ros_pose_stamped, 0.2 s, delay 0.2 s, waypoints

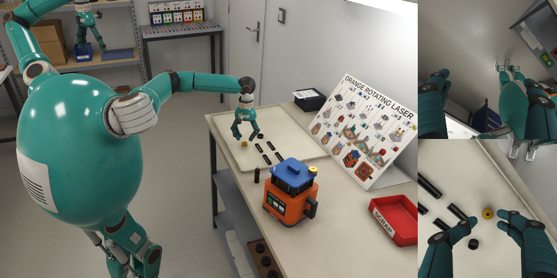R 487 -349 51, 0 -1 -100, -17 98 -1, 34, tips 0 -26 145, 12 25 147, -12 25 147. L 300 300 391, 0 0 -100, 0 -100 0, 126, tips 0 75 145, 12 -74 147, -12 -74 147. Base. Camera -486 -869 772, 67 49 -55, 57 -82 -3
right_pose: {position: {x: 0.4866, y: -0.3489, z: 0.0513}, orientation: {x: 0.087, y: -0.996, z: 0.004, w: 0.001}}
right_gripper: {position: 0.0339}
right_thumb: {thumb_x: 0.0000, thumb_y: -0.0263, thumb_z: 0.1453}
right_index: {index_x: 0.0115, index_y: 0.0247, index_z: 0.1466}
right_middle: {middle_x: -0.0115, middle_y: 0.0247, middle_z: 0.1467}
left_pose: {position: {x: 0.2998, y: 0.3004, z: 0.3906}, orientation: {x: 1.000, y: 0.000, z: -0.001, w: 0.001}}
left_gripper: {position: 0.1261}
left_thumb: {thumb_x: 0.0000, thumb_y: 0.0751, thumb_z: 0.1454}
left_index: {index_x: 0.0115, index_y: -0.0741, index_z: 0.1465}
left_middle: {middle_x: -0.0115, middle_y: -0.0741, middle_z: 0.1465}
base: {forward: 0.0000, left: 0.0000, turn_left: 0.000}

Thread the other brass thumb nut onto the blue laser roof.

right_pose: {position: {x: 0.4887, y: -0.3497, z: 0.0239}, orientation: {x: 0.084, y: -0.996, z: 0.001, w: 0.003}}
right_gripper: {position: 0.0334}
right_thumb: {thumb_x: 0.0000, thumb_y: -0.0265, thumb_z: 0.1452}
right_index: {index_x: 0.0115, index_y: 0.0245, index_z: 0.1465}
right_middle: {middle_x: -0.0115, middle_y: 0.0246, middle_z: 0.1467}
left_pose: {position: {x: 0.3002, y: 0.2999, z: 0.3908}, orientation: {x: 1.000, y: 0.000, z: 0.000, w: 0.000}}
base: {forward: -0.0001, left: 0.0000, turn_left: 0.000}
